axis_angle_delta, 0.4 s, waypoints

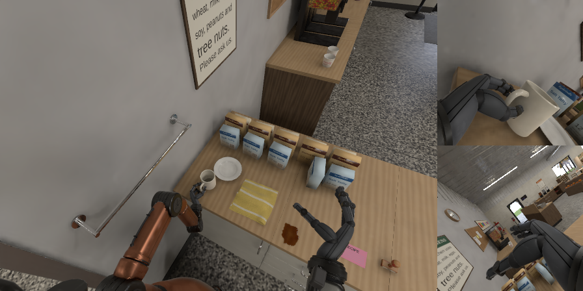R 417 -208 700, 69 72 5, 71 -69 10, 81, tips 13 -10 103, 18 89 104, 3 90 105, -11 90 102. L 583 281 51, 99 -13 -3, -13 -99 0, 22, tips 13 -21 104, 20 -56 105, 5 -56 105, -8 -34 56. Camera 153 -143 1147, 52 35 -78, 49 -87 -6

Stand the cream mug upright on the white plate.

right position: 0.0 0.0 0.0
left gripper: 1.0; thumb: 0.0 -0.5 0.0; index: 0.0 0.8 0.0; middle: 0.0 0.8 0.0; ring: 0.0 0.0 0.0
